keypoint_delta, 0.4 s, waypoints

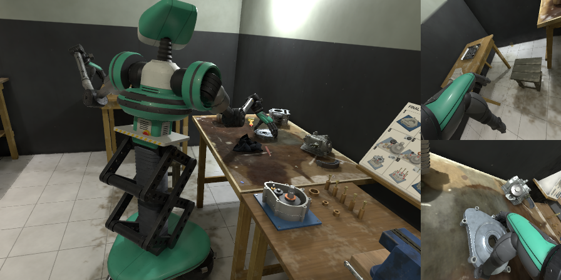R 371 568 1488, -1 100 1, 87 1 -50, 96, tips 17 -20 119, 20 114 118, 4 114 123, -13 113 118, -28 107 100. L -686 355 1649, 0 100 0, -50 0 -86, 96, tips 15 12 123, 21 -106 124, 4 -106 125, -13 -107 122, -28 -104 102. Base. Camera 581, 2 39 92, 100 -6 0

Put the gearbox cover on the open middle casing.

R500486500501500501499500499t497527506i502492503m500478504r500495502l500501500 L501500500499500500500501500 B500500500
